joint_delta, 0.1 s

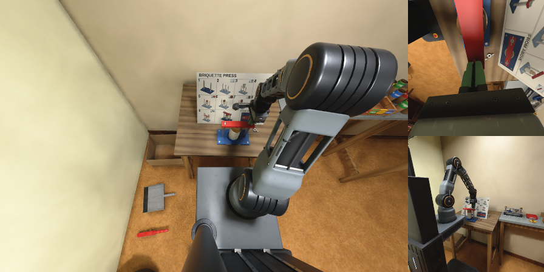R joints 12 17 127 -1 37 76, 406 -75 1001, 0 -1 -100, 100 6 0, 3. Torso joints 584. Base. Head 0 62. Camera 4 166 1593, 47 0 -88, 0 -100 0

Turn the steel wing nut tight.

R500499502501496769497 B500500500 E500499
